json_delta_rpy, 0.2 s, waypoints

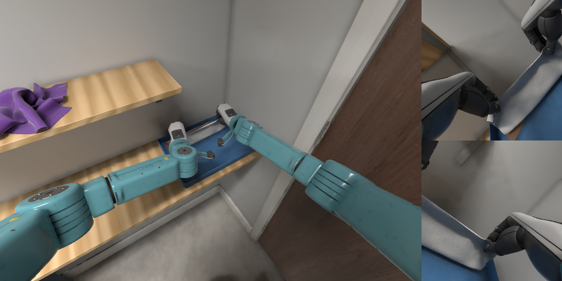R 713 -114 89, 55 13 -83, 80 20 56, 0, tips 14 41 125, 19 53 126, 3 50 125. L 631 56 90, 54 13 -83, -81 -20 -56, 0, tips 15 -39 125, 22 -51 126, 7 -50 127. Base. Camera 124 -9 613, 67 -8 -74, -12 -99 0

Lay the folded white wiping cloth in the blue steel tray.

{"right": {"position": {"x": -3.9, "y": -3.0, "z": -15.8}, "rotation": {"roll": -0.5, "pitch": 0.9, "yaw": -0.3}, "thumb": {"thumb_x": 3.9, "thumb_y": 30.3, "thumb_z": -13.8}, "index": {"index_x": -0.5, "index_y": -19.4, "index_z": -9.2}, "middle": {"middle_x": 1.7, "middle_y": -8.6, "middle_z": -4.5}}, "left": {"position": {"x": -4.5, "y": -0.9, "z": -16.0}, "rotation": {"roll": 0.1, "pitch": 0.8, "yaw": 0.0}, "thumb": {"thumb_x": 3.1, "thumb_y": -29.4, "thumb_z": -13.4}, "index": {"index_x": -3.0, "index_y": 18.9, "index_z": -8.7}, "middle": {"middle_x": -2.0, "middle_y": 12.2, "middle_z": -7.2}}, "base": {"forward": -0.2, "left": -0.1, "turn_left": 0.0}}
